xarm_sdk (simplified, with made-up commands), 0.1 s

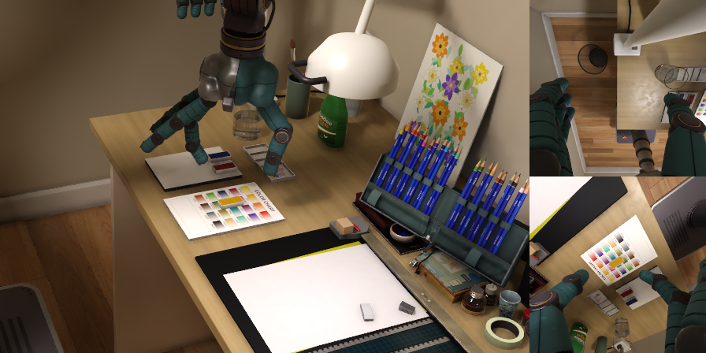R 634 -215 125, -2 1 -100, -83 56 2, 112, tips 0 -80 232, 37 164 207, 0 61 235, -37 164 207. L 782 246 205, 0 0 -100, 0 -100 0, 202, tips 0 120 232, 37 -117 234, 0 -117 234, -37 -117 234. Camera -16 -1586 1030, 40 75 -53, 90 -43 7
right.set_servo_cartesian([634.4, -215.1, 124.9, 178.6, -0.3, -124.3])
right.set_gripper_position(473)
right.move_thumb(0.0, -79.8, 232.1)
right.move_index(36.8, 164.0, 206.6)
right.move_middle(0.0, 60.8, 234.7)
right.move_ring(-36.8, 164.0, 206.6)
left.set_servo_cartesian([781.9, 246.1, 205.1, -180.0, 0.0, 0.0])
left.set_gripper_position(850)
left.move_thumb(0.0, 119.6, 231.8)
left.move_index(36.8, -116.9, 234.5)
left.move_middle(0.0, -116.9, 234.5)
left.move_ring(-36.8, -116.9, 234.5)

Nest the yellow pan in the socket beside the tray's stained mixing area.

right.set_servo_cartesian([635.9, -213.0, 102.2, 178.6, 0.2, -114.8])
right.set_gripper_position(392)
right.move_thumb(0.0, -69.8, 232.1)
right.move_index(36.9, 164.1, 206.5)
right.move_middle(0.0, 48.8, 234.7)
right.move_ring(-36.9, 164.1, 206.5)
left.set_servo_cartesian([781.8, 246.0, 205.1, -180.0, 0.0, 0.0])
